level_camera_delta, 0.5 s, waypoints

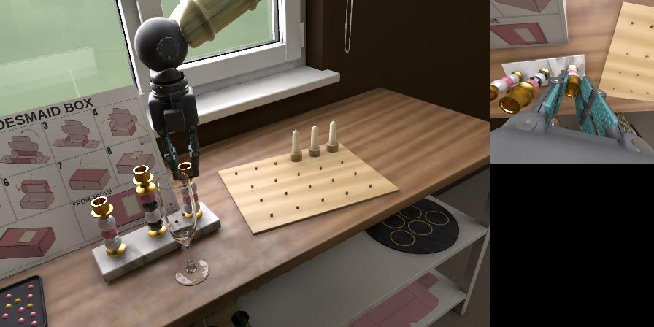R -150 370 636, 0 100 0, 98 0 18, 24. Camera 1286, -4 51 86, 100 8 0

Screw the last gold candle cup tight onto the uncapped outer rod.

R500501500500623500487
